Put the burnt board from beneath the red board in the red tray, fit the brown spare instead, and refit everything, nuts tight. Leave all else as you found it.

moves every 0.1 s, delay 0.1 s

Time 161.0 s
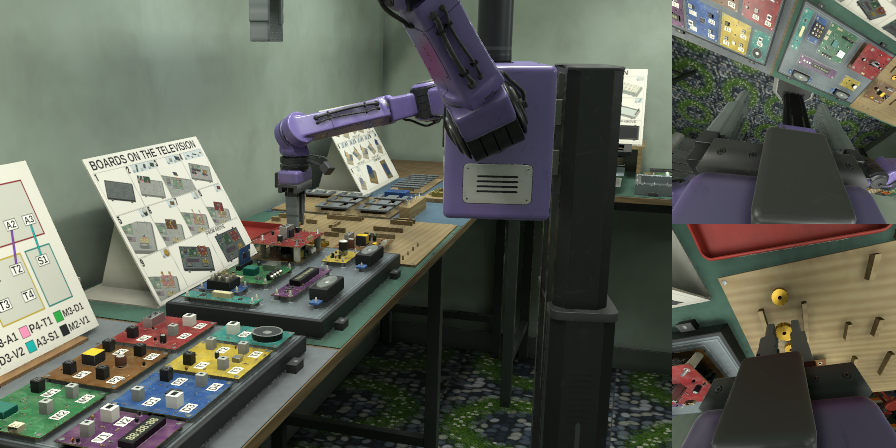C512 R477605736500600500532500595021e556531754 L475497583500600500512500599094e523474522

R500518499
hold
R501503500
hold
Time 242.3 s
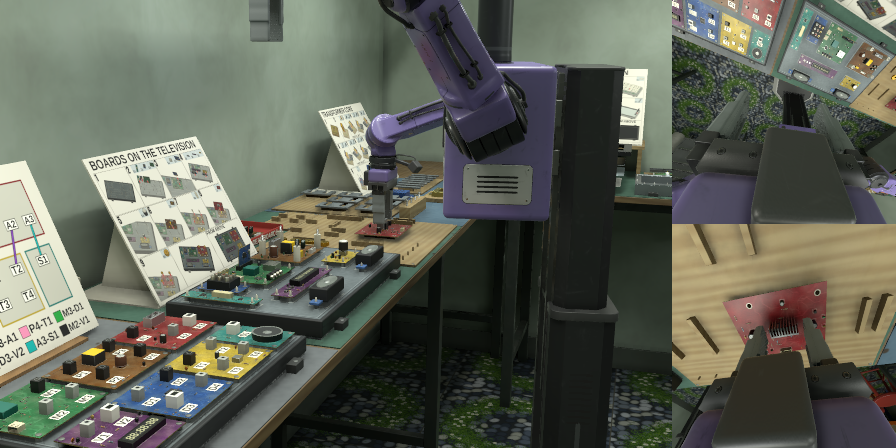C512 R529607766500600500532500595053e605521748 L475498583500600500512500599094e523474522

R500503500500500500460
R501501500500500500461
hold
R500500500
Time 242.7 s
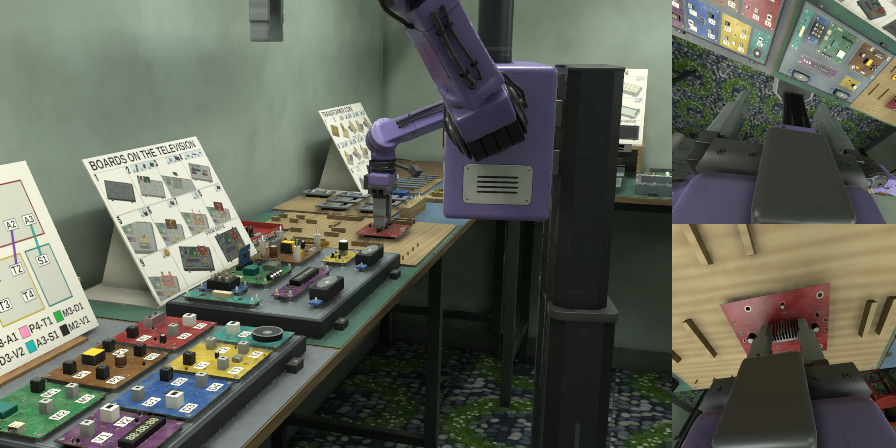C512 R529609766500600500532500595040e604522748 L475498583500600500512500599094e523474522

R500493500
R500483500
R500466500
R499453498
R495445492
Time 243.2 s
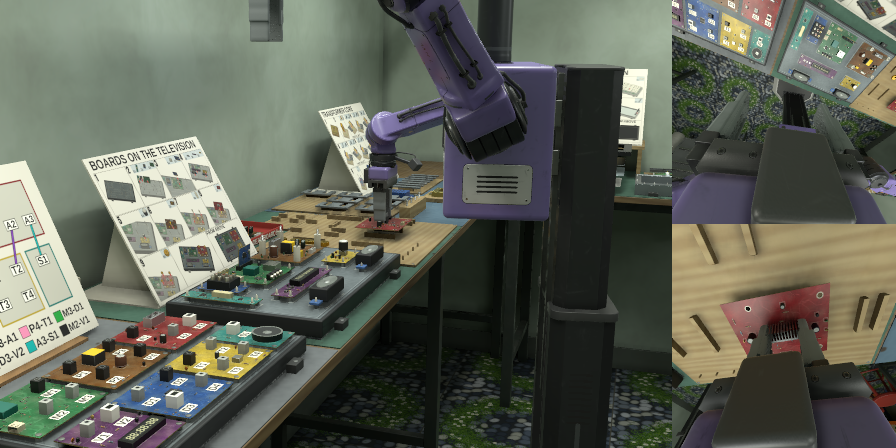C512 R529603766500600500532500595040e606521747 L475498584500600500512500599094e523474522

R489445482
R477460463
R466477445
R458491432
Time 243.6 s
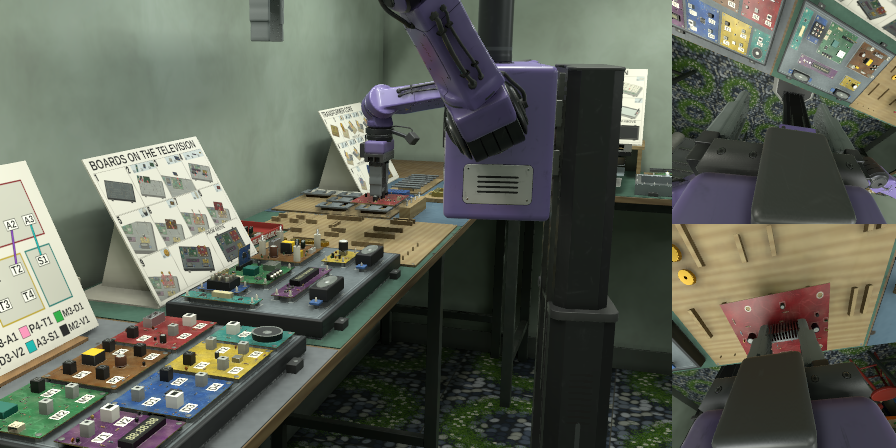C512 R525588760500600500532500595040e607519746 L475497583500600500512500599094e523474522

R454497426
R453499424
R453500423
R453499423
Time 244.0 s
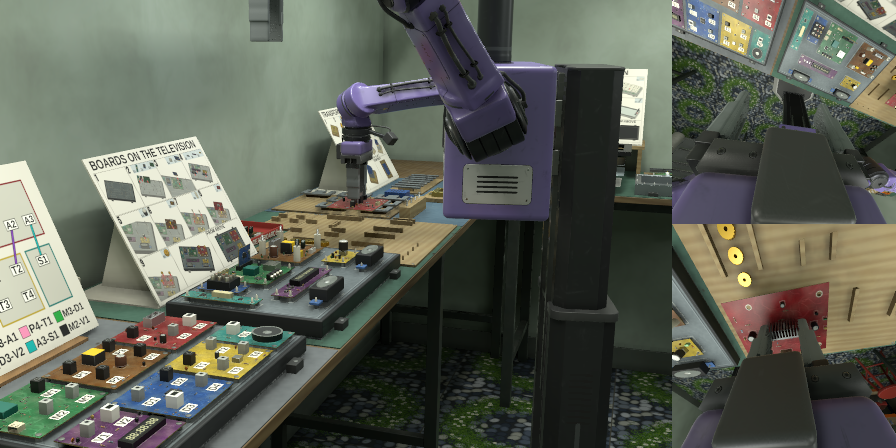C512 R511587737501600500532499595040e594520752 L475498583500600500512500599094e523474522

R453499423
R452499423
R452499423
R453499424
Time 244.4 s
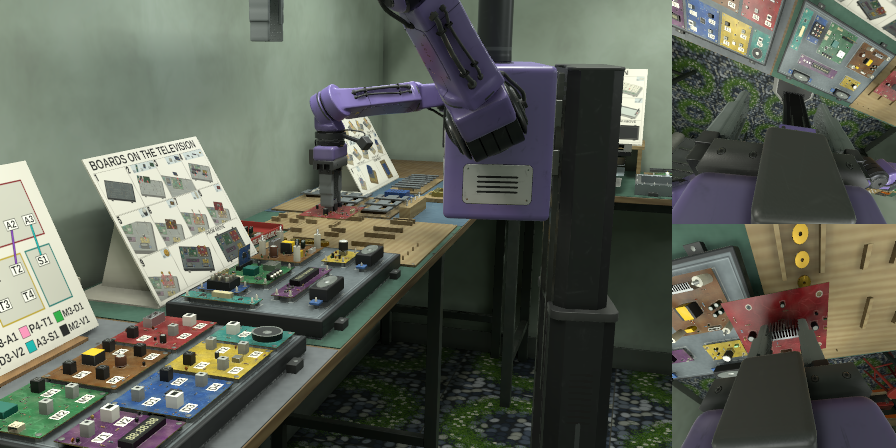C512 R496587713501600500532499595040e571526756 L475497584500600500512500599094e523474522

R454499425e415515476
R457499431e424513471
R463500439e435510469
R472504455e455509475
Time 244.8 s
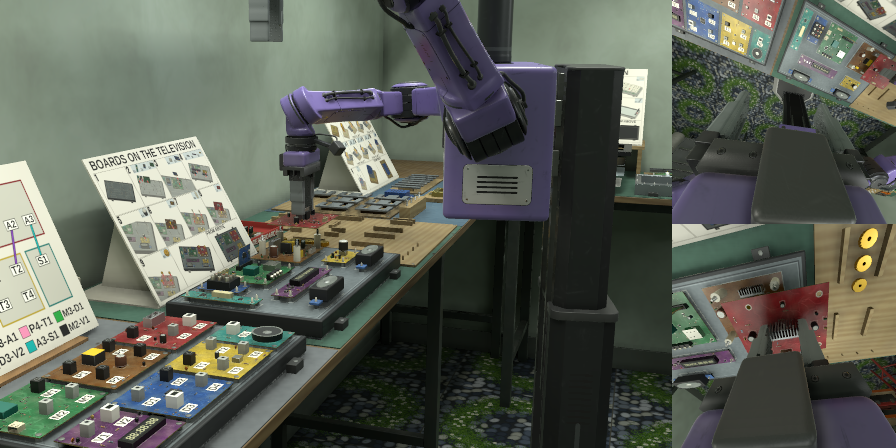C512 R481587691501600500532499595040e544532750 L474498583500600500512500599094e523474522

R482509471
R491508486
R496505495500501501500
R499502499
